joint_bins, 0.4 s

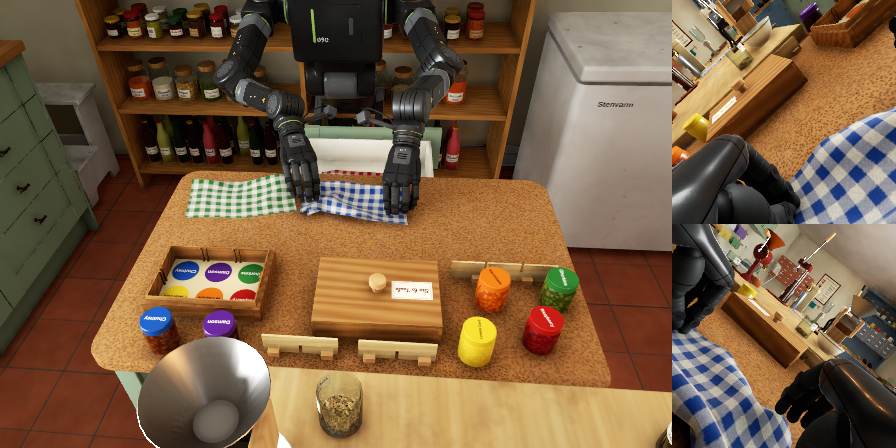R joints 79 8 -60 58 29 -42 32, 768 13 887, 44 16 -88, 83 31 47, 35, tips 15 22 124, 21 72 125, 4 72 125, -13 73 122, -28 76 109. L joints 87 17 -57 41 50 -54 12, 792 192 875, 17 -2 -99, -98 14 -17, 0, tips 14 -47 123, 21 -52 126, 5 -49 124, -13 -47 122, -27 -49 109. Torso joints 191. Base. Camera 1665 186 1590, -75 -10 -66, -11 99 -3

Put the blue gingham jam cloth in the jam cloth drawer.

131 125 128 120 132 131 124 95 128 128 128 128 128 128 128 128 128 128 128 128 128 128 128 131 124 129 117 130 131 122 0 128 128 128 128 128 128 128 128 128 128 128 128 128 128 128 128 128 128 128
